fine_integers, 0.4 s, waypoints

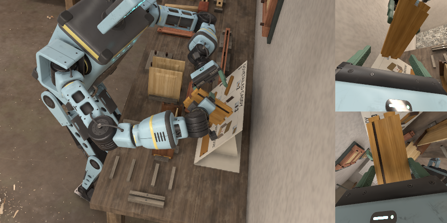R 576 -98 337, -26 86 -44, -39 -51 -77, 89. L 568 14 310, 68 -73 -9, -58 -46 -67, 106. Base. Camera 922 -1119 1391, -30 63 -72, 87 49 7
57643,-9816,33718,-20522,2550,5290,8932,56843,1371,30975,16192,-16091,20764,10632,0,0,0

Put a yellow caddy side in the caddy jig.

58043,-6891,36167,-19337,3682,7814,7935,56812,1391,30962,16252,-16083,20757,10632,-40,-17,0
